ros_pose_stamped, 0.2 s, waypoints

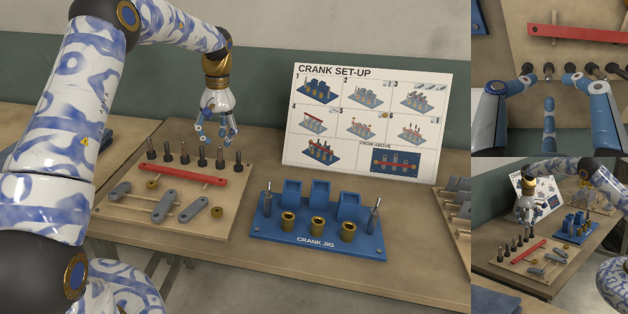R 633 -40 98, 0 0 -100, 50 87 0, 44, tips 0 -30 146, 26 15 147, -26 15 147. Base. Camera -106 -269 537, 81 20 -54, 24 -97 0
pose: {position: {x: 0.6329, y: -0.0395, z: 0.0985}, orientation: {x: -0.257, y: -0.966, z: -0.002, w: 0.002}}
gripper: {position: 0.0440}
thumb: {thumb_x: 0.0000, thumb_y: -0.0301, thumb_z: 0.1465}
index: {index_x: 0.0257, index_y: 0.0150, index_z: 0.1469}
middle: {middle_x: -0.0261, middle_y: 0.0148, middle_z: 0.1468}
base: {forward: 0.0000, left: 0.0000, turn_left: 0.000}

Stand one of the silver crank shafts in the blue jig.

pose: {position: {x: 0.6330, y: -0.0394, z: 0.0972}, orientation: {x: -0.257, y: -0.966, z: -0.001, w: 0.002}}
gripper: {position: 0.0399}
thumb: {thumb_x: 0.0000, thumb_y: -0.0281, thumb_z: 0.1465}
index: {index_x: 0.0227, index_y: 0.0130, index_z: 0.1469}
middle: {middle_x: -0.0231, middle_y: 0.0128, middle_z: 0.1468}
base: {forward: 0.0000, left: 0.0002, turn_left: 0.000}
